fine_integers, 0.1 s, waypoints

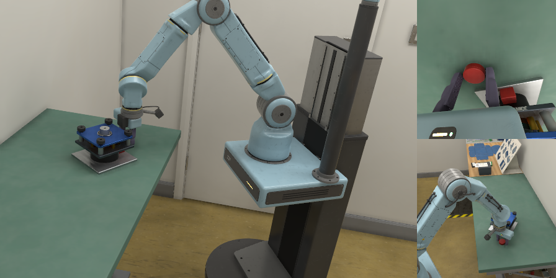R 539 -51 16, 0 -1 -100, -36 93 0, 45. Base. Camera 825 1254 692, -35 -83 -44, -93 34 11
53873,-5052,1650,5725,-30834,73,4475,0,0,0

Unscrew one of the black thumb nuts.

54742,-4607,6789,5802,-30836,67,4576,5,-4,9
